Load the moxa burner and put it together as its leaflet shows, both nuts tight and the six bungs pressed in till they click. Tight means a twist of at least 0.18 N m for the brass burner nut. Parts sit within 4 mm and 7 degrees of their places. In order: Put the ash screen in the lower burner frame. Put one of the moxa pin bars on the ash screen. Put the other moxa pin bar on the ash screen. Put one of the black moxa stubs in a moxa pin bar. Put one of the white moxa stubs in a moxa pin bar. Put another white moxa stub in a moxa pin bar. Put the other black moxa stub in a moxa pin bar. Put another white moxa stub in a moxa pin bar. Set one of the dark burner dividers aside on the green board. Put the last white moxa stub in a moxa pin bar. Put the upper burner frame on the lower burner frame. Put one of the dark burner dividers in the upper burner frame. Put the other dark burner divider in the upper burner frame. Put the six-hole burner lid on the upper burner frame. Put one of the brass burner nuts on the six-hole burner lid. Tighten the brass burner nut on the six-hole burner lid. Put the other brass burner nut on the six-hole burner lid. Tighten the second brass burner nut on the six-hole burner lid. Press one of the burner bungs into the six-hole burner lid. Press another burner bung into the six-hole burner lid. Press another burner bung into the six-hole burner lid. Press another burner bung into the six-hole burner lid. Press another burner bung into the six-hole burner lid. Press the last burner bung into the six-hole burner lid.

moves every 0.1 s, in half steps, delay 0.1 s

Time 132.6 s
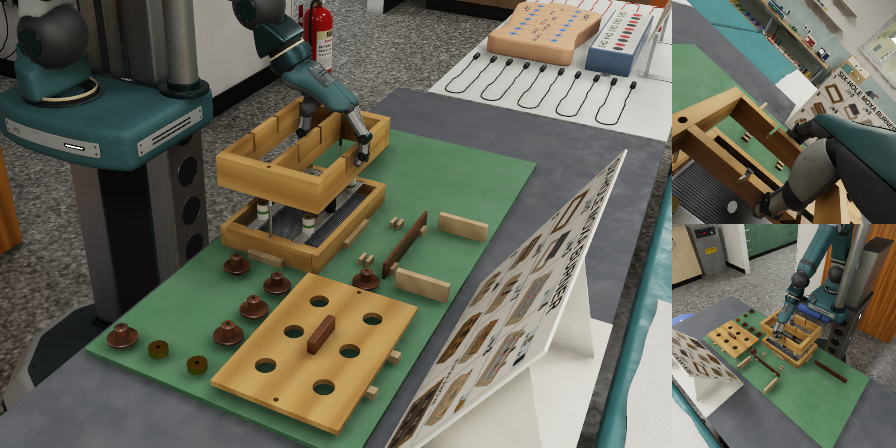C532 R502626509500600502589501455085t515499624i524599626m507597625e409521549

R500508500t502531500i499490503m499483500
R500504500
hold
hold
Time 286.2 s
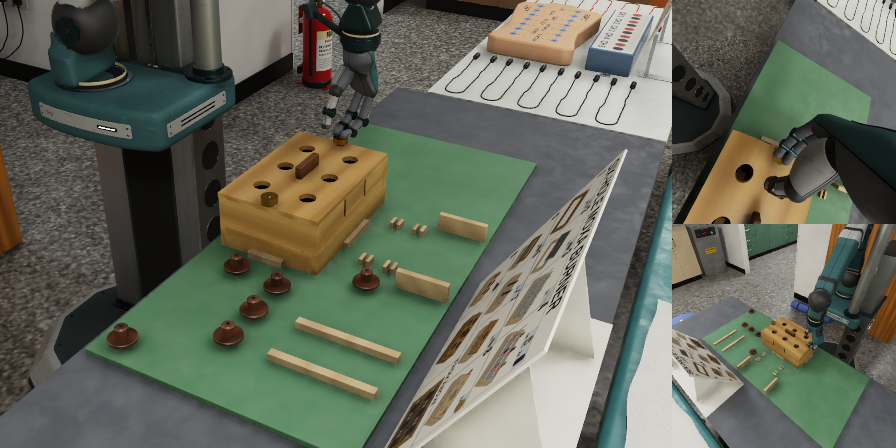C532 R504629537453580462563560550027t515525624i523566625m506567625e437531564

R497514503501622502500i502515501
R499514502501622502500m501514503
R499514504501620502500i502515501m501515503
R499514504501620502500
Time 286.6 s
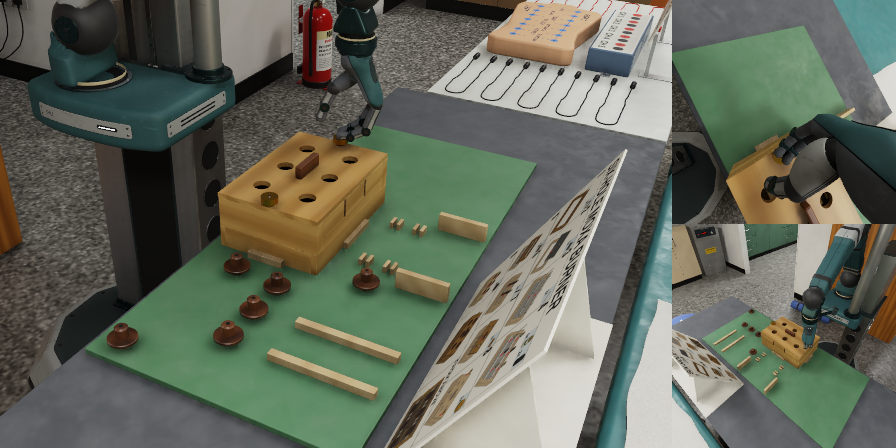C532 R503629539442580513578559482028t515525624i524568625m506567625e436531562

R501516504501622502500i503514502
R503516503501622502500
R503516503502620501500i503514502m501515504
R503516503502620501500
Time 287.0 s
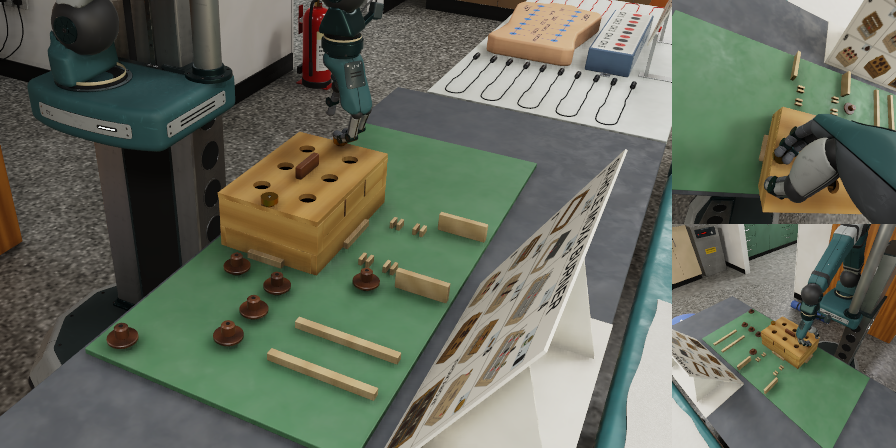C532 R505629541474580553536559428029t515525624i524569625m506569625e432528563

R505516503503622503500
R504516501503622503500
R504518501502622501500
R504518501501620502500
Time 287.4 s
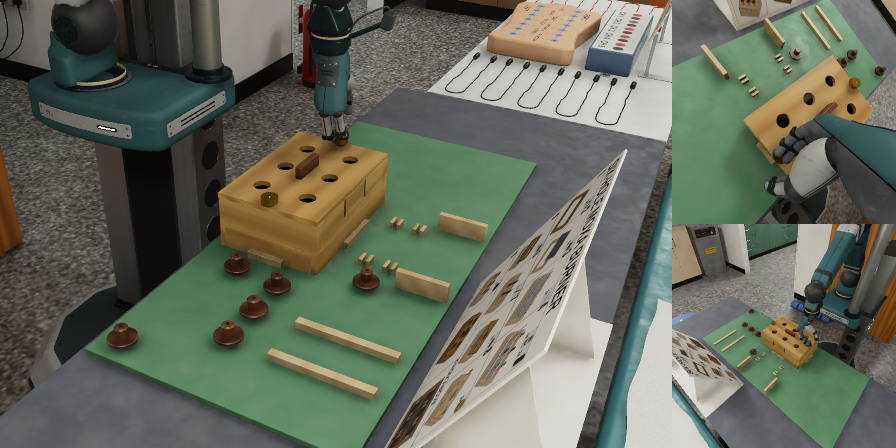C532 R507628541526580555467560427030t515525624i524569625m507569625e429526564

R504518499501620502500
R504518499501622502500i501513501
R504518499500614500500
R502518501500572500500
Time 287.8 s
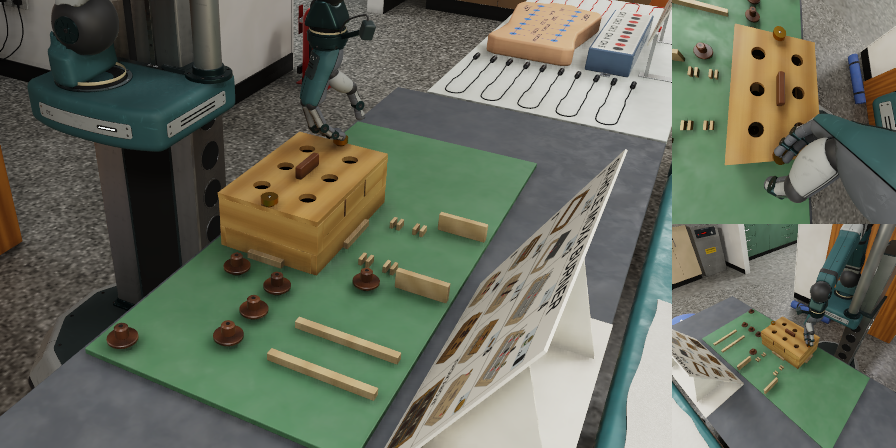C532 R509628539558580515423560480031t515525624i524570626m507570625e427525567

R502518501500528500500m500512503
hold
Rm499512504
R504516501500502500500t500497500i501515501m499514503
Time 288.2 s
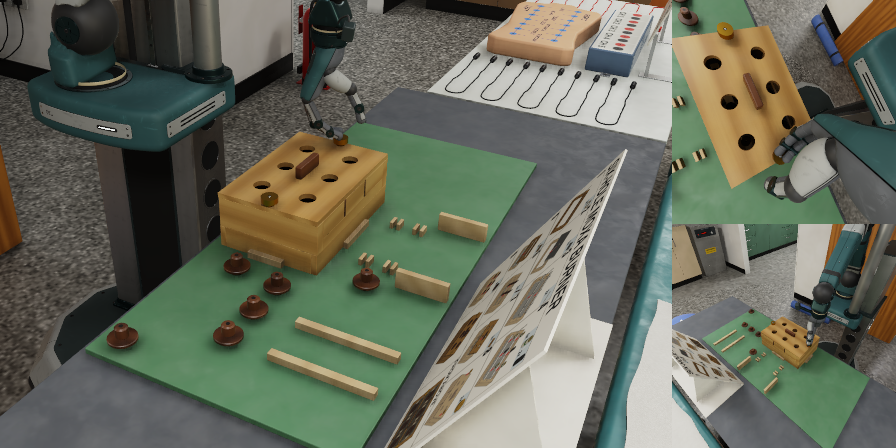C532 R509628538560580497420560504031t515525624i524570625m507570625e428525567

R502502501m499515503
R503488503499496498500
R497486503496462491500
R490492503492426484500i501506500m500506501
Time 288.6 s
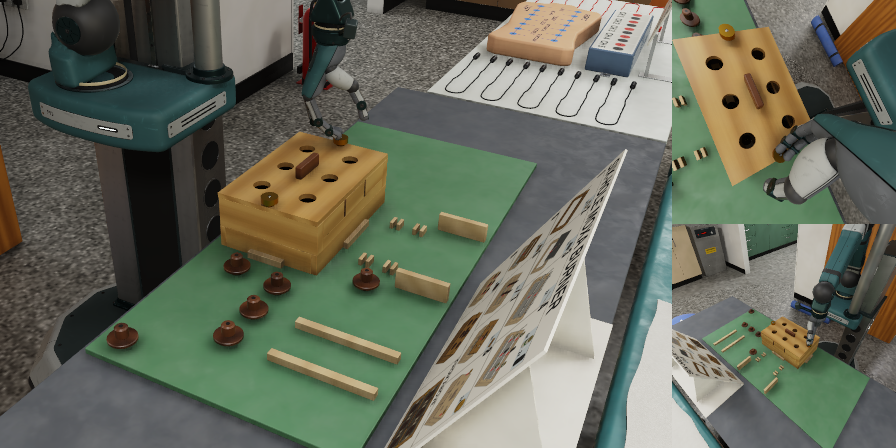C532 R509627538560580497420560503042t515522624i524579626m506579628e427525567

R488498503487410483500i501500500m500501500
R492498502481406484500i500494500m501497499
R494500500477404485500i499489499m501495499
R493500498474406486500i499490499m500492498
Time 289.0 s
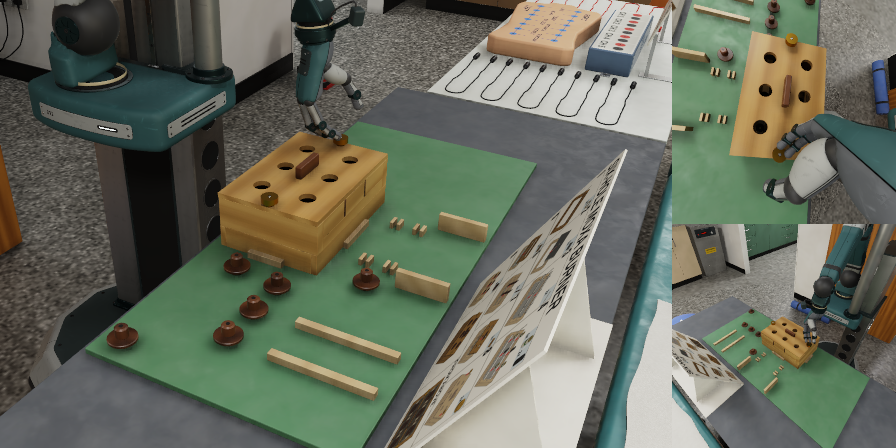C532 R508625540561574529442566453046t515522624i525582626m506582628e420522569

R493502498470406489500m500492498
R495504497467406492500
R497504497463406493500m500497499
R499504498459408494500
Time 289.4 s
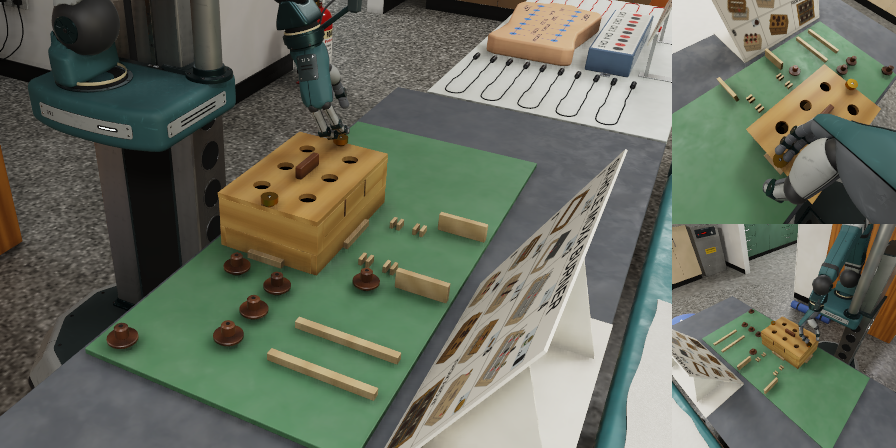C532 R506626541538579549495554416037t515521624i524573626m506573626e416521569

R499506498455406495500
R502506499453408496500
R502508501450408499500
R503508503446408500500
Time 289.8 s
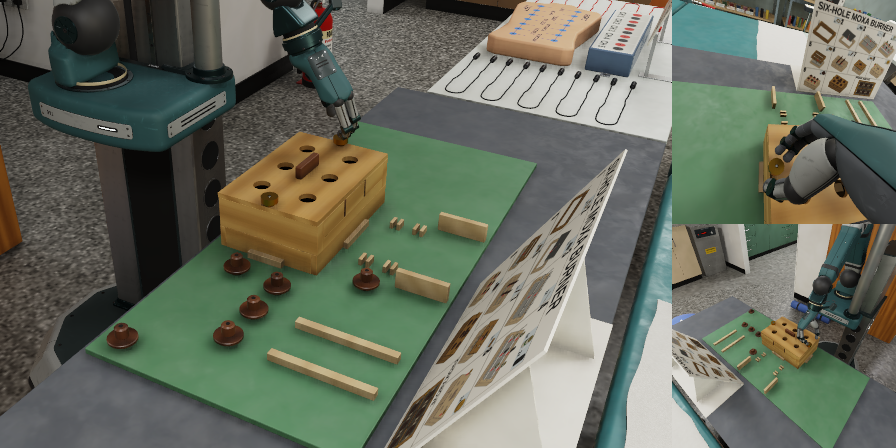C532 R505628539509593537556526421036t515522624i524572626m506572625e415520569

R506506507442408501500
R504506509440410501500
R503502512436410500500
R501502512438418502500
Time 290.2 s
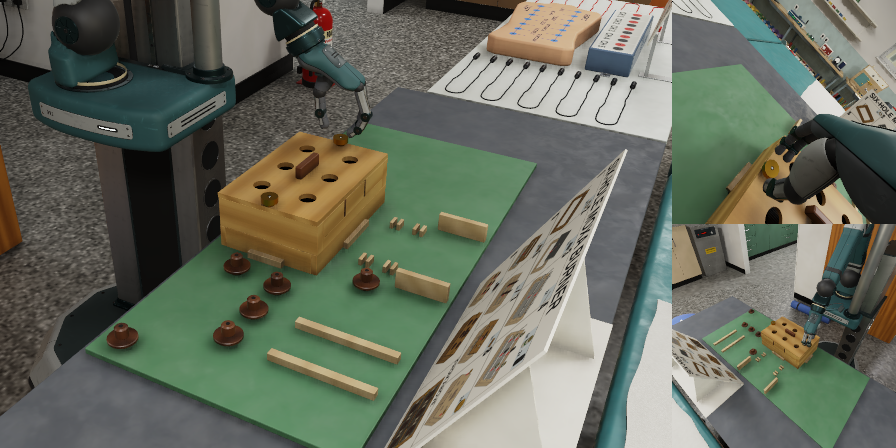C532 R505629539496600496596502471036t515522624i524572626m506572625e415520571

R500514508461450502500
R501528504485482500500
R502528501
R501516502
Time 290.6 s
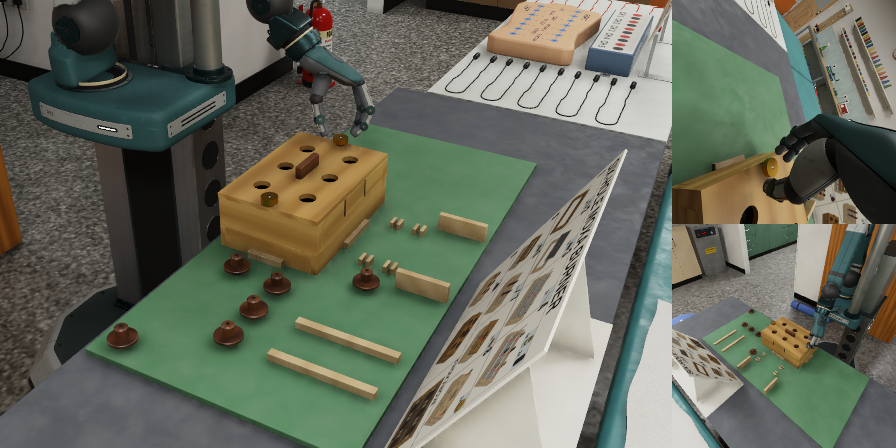C532 R505632539503594466600500510036t515522624i524572626m506572625e415520571

R498508501
hold
hold
hold
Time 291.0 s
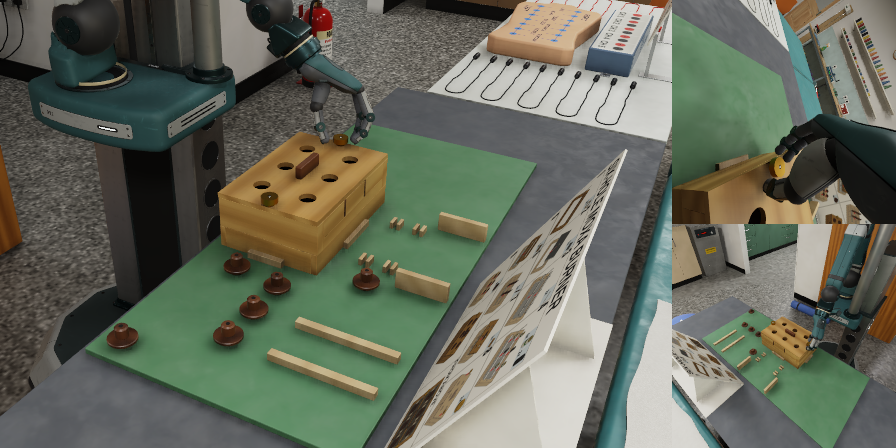C532 R506634539504594466600500509036t515522624i524572626m506572625e417521571

Rt500511500i500488500m500488500
Rt500504499i499497499m500498499
Rt501515497i499492498m500493498
Rt500504500i500495500m500495500
